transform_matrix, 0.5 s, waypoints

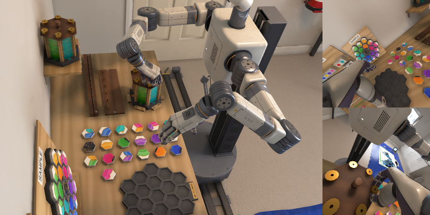R 440 98 163, -1 1 -100, -97 26 1, 24, tips 16 26 125, 24 66 125, 7 65 125, -10 40 66, -21 39 59. L 429 499 307, 0 0 -100, -100 0 0, 96, tips 15 12 123, 21 -106 124, 4 -106 125, -13 -107 122, -28 -104 102. Base. Camera 723 1140 1197, -22 -64 -74, -97 21 11
right matrix: -0.260 -0.966 -0.012 0.440 -0.966 0.260 0.006 0.098 -0.003 0.013 -1.000 0.163; gripper: 0.024; thumb: 0.016 0.026 0.125; index: 0.024 0.066 0.125; middle: 0.007 0.065 0.125; ring: -0.010 0.040 0.066; little: -0.021 0.039 0.059
left matrix: 0.000 -1.000 -0.001 0.429 -1.000 0.000 0.000 0.499 0.000 0.001 -1.000 0.307; gripper: 0.096; thumb: 0.015 0.012 0.123; index: 0.021 -0.106 0.124; middle: 0.004 -0.106 0.125; ring: -0.013 -0.107 0.122; little: -0.028 -0.104 0.102
base: 0.000 0.000 0.000

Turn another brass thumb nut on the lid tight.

right matrix: -0.707 -0.707 0.003 0.441 -0.707 0.707 -0.002 0.098 0.000 -0.004 -1.000 0.163; gripper: 0.004; thumb: 0.016 0.037 0.122; index: 0.023 0.061 0.124; middle: 0.006 0.058 0.124; ring: -0.010 0.040 0.062; little: -0.020 0.039 0.056
left matrix: 0.000 -1.000 0.000 0.429 -1.000 0.000 0.000 0.499 0.000 0.000 -1.000 0.308
